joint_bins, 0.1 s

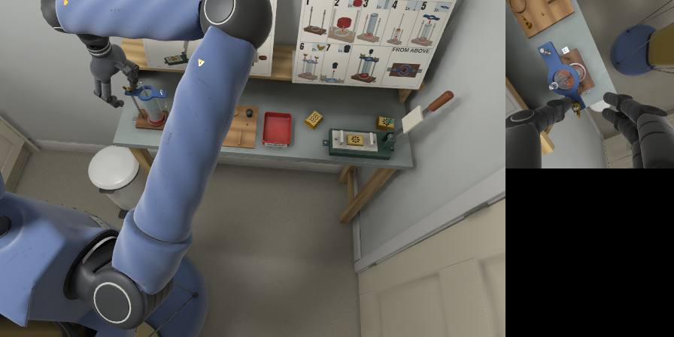R joints 130 7 -100 114 -67 32 29, 537 170 1014, 1 2 -100, -99 14 -1, 52, tips 0 -42 178, 15 33 178, -15 33 178. Torso joints 516. Base. Camera 109 -490 1856, 40 19 -90, 44 -90 1

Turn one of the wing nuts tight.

128 128 128 128 128 128 129 62 128 129 128 128 128 128 128 128 128 128 128 128 128
